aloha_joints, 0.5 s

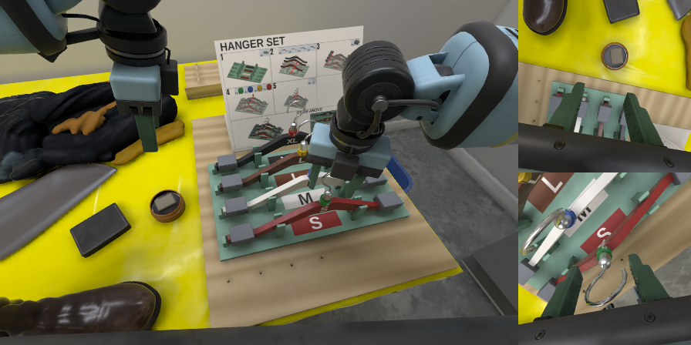R joints 123 39 -93 117 -86 89 97, 435 -146 180, -1 -1 -100, -33 -94 1, 57. L joints 140 30 -98 100 107 -103 -10, 479 160 285, -4 22 -98, 98 20 0, 48. Torso joints 389. Base. Head -2 52. Camera 195 -3 535, 61 -2 -79, -4 -100 0
[2.440, 0.519, -1.705, 1.747, 1.861, -1.790, -0.172, 0.44, 2.150, 0.683, -1.616, 2.046, -1.502, 1.555, 1.701, 0.52, 0.389, 0.000, 0.000, 0.000, -0.036, 0.909]

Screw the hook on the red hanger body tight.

[2.441, 0.518, -1.705, 1.746, 1.861, -1.791, -0.172, 0.44, 2.122, 0.685, -1.581, 2.044, -1.510, 1.579, 0.580, 0.52, 0.389, 0.000, 0.000, 0.000, -0.035, 0.909]
